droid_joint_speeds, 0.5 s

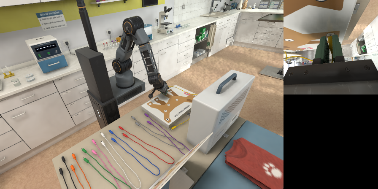R joints 80 23 139 69 35 -148, 214 -284 66, 54 3 -84, -7 100 -1, 11. Torso joints 575. Base. Camera -455 -889 699, 49 65 -58, 76 -65 -8

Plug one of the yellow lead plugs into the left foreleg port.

[0.00, 0.07, -0.01, 0.08, -0.02, -0.10, 1.00, 0.000, 0.000, 0.000, 0.000]
